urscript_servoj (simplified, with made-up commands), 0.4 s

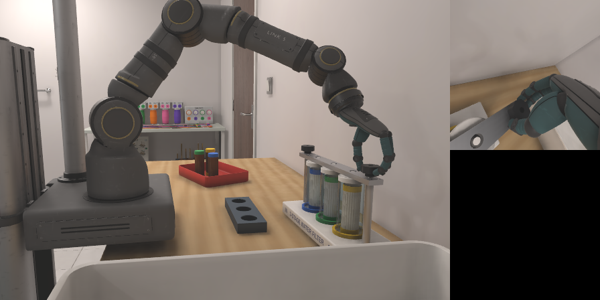R joints -12 30 -36 91 -15 41 61, 535 -207 186, 1 2 -100, 38 -92 -2, 27, tips 13 18 104, 21 58 105, 5 58 105. Torso joints 583. Base. Camera 144 -812 328, 18 97 -16, 98 -19 0
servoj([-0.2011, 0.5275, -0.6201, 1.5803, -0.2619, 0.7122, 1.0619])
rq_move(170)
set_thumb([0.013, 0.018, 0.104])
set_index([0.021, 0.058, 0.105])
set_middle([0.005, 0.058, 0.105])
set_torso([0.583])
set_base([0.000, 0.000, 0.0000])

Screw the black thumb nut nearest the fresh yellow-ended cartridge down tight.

servoj([-0.1619, 0.9149, -0.7308, 1.0189, -0.0784, 1.4288, 1.6873])
rq_move(218)
set_thumb([0.016, 0.033, 0.101])
set_index([0.019, 0.049, 0.103])
set_middle([0.005, 0.051, 0.103])
set_base([0.000, 0.000, 0.0002])
